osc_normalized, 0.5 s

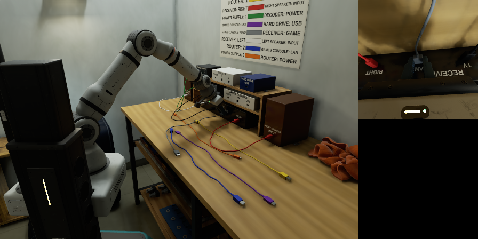R 495 -575 45, 28 -51 -81, 87 49 0, 19. Base. Camera -763 -423 491, 93 6 -36, 5 -100 -3

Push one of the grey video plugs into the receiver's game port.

[0.005, -0.002, 0.005, -0.007, -0.005, 0.003, 0.39, 0.000, 0.000, 0.000]
